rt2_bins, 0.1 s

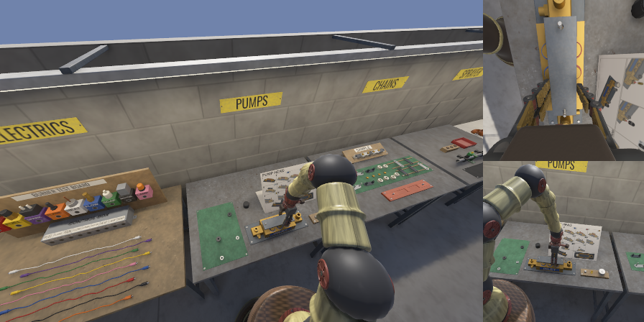R 564 -35 92, 0 2 -100, 94 35 0, 57. Base. Camera 64 197 1058, 72 5 -69, 7 -100 0

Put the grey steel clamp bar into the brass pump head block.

0 128 128 126 128 128 128 163 128 128 128
